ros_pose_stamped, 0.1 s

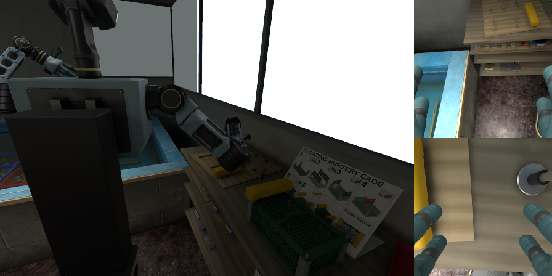R 346 -565 179, 9 -26 -96, -93 -36 1, 77, tips 18 -47 131, 19 47 131, -19 47 131, -19 -47 131. L 493 275 589, 37 -71 -60, -93 -33 -17, 112, tips 19 66 131, 19 -66 131, -19 -66 131, -19 66 131. Base. Camera -558 -292 641, 94 -9 -34, -9 -100 2
right_pose: {position: {x: 0.3464, y: -0.5652, z: 0.1794}, orientation: {x: 0.816, y: -0.561, z: 0.112, w: 0.081}}
right_gripper: {position: 0.0774}
right_thumb: {thumb_x: 0.0184, thumb_y: -0.0468, thumb_z: 0.1309}
right_index: {index_x: 0.0186, index_y: 0.0467, index_z: 0.1311}
right_middle: {middle_x: -0.0186, middle_y: 0.0468, middle_z: 0.1308}
right_ring: {ring_x: -0.0186, ring_y: -0.0473, ring_z: 0.1311}
left_pose: {position: {x: 0.4928, y: 0.2748, z: 0.5885}, orientation: {x: 0.710, y: -0.545, z: 0.404, w: 0.189}}
left_gripper: {position: 0.1117}
left_thumb: {thumb_x: 0.0186, thumb_y: 0.0661, thumb_z: 0.1310}
left_index: {index_x: 0.0186, index_y: -0.0661, index_z: 0.1310}
left_middle: {middle_x: -0.0186, middle_y: -0.0661, middle_z: 0.1310}
left_ring: {ring_x: -0.0186, ring_y: 0.0661, ring_z: 0.1310}
base: {forward: 0.0000, left: 0.0000, turn_left: 0.000}

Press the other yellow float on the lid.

right_pose: {position: {x: 0.4111, y: -0.5522, z: 0.1491}, orientation: {x: 0.822, y: -0.553, z: 0.116, w: 0.076}}
right_gripper: {position: 0.0776}
right_thumb: {thumb_x: 0.0184, thumb_y: -0.0466, thumb_z: 0.1309}
right_index: {index_x: 0.0186, index_y: 0.0475, index_z: 0.1310}
right_middle: {middle_x: -0.0186, middle_y: 0.0476, middle_z: 0.1308}
right_ring: {ring_x: -0.0186, ring_y: -0.0480, ring_z: 0.1310}
left_pose: {position: {x: 0.4931, y: 0.2749, z: 0.5884}, orientation: {x: 0.710, y: -0.545, z: 0.404, w: 0.189}}
base: {forward: 0.0002, left: -0.0001, turn_left: 0.000}
